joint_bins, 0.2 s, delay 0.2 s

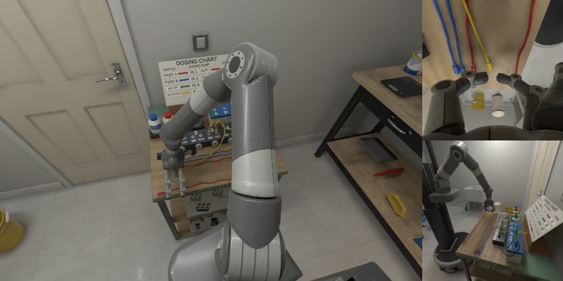R joints 33 52 41 116 136 -33 66, 538 50 820, 3 15 -99, -97 25 1, 15, tips 0 -21 158, 30 124 157, 0 18 160, -30 125 157. Torso joints 800. Base. Head -28 50. Camera 8 121 1665, 57 -30 -77, -46 -89 0

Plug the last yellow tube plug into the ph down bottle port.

131 132 128 126 126 127 122 25 128 128 128 128 128 128 128 128 128 128 128 128 128 128 128 128 128 128
